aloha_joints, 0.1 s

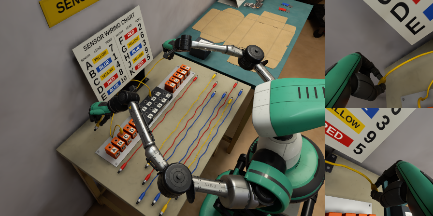R joints 124 31 -92 68 -123 82 -129, 737 -236 1013, 11 -24 -97, 94 -30 18, 0, tips 18 36 124, 18 58 126, 6 45 63, -10 43 55, -22 42 50. L joints 123 36 -91 67 55 -78 41, 747 300 1012, 12 32 -94, -96 -22 -19, 1, tips 14 -35 124, 16 -58 125, 6 -45 63, -10 -43 56, -22 -42 51. Torso joints 130. Base. Camera 224 624 1805, 34 -53 -78, -83 -55 2
[2.140, 0.636, -1.592, 1.171, 0.956, -1.353, 0.708, 0.02, 0.014, -0.035, 0.124, 0.016, -0.058, 0.125, 0.006, -0.045, 0.063, -0.010, -0.043, 0.056, -0.022, -0.042, 0.051, 2.159, 0.543, -1.600, 1.189, -2.147, 1.432, -2.250, 0.00, 0.018, 0.036, 0.124, 0.018, 0.058, 0.126, 0.006, 0.045, 0.063, -0.010, 0.043, 0.055, -0.022, 0.042, 0.050, 0.130, 0.000, 0.000, 0.000]

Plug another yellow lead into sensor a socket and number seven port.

[2.154, 0.710, -1.544, 1.241, 0.984, -1.365, 0.836, 0.00, 0.016, -0.046, 0.120, 0.018, -0.047, 0.121, 0.006, -0.045, 0.063, -0.010, -0.043, 0.055, -0.021, -0.041, 0.051, 2.172, 0.538, -1.550, 1.266, -2.136, 1.474, -2.055, 0.00, 0.017, 0.047, 0.121, 0.017, 0.047, 0.122, 0.006, 0.045, 0.063, -0.011, 0.043, 0.056, -0.022, 0.042, 0.051, 0.130, 0.000, 0.000, 0.000]
